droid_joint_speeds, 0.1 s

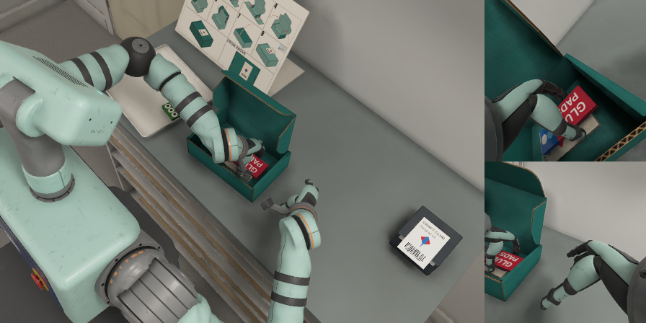R joints 14 42 -8 126 65 -75 65, 465 -198 125, 13 51 -85, 99 0 15, 61, tips 13 -10 103, 13 89 104, 5 37 62. L joints 85 23 -93 92 68 -91 133, 496 -25 35, 0 1 -100, -100 -8 0, 68, tips 13 1 105, 18 -80 106, 4 -79 105. Torso joints 250. Base. Camera -15 -462 1110, 39 36 -85, 72 -69 4

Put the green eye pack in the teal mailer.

[0.00, 0.00, 0.00, 0.00, 0.00, 0.00, 0.00, 0.24, 0.000, 0.000, 0.000, 0.000, 0.000, 0.000, 0.000, 0.000, 0.000, 0.03, 0.03, 0.01, 0.06, 0.04, -0.03, 0.01, 0.09, 0.000, 0.000, 0.000, 0.000, 0.000, 0.000, 0.000, 0.000, 0.000, 0.000, 0.000, 0.000, 0.00]
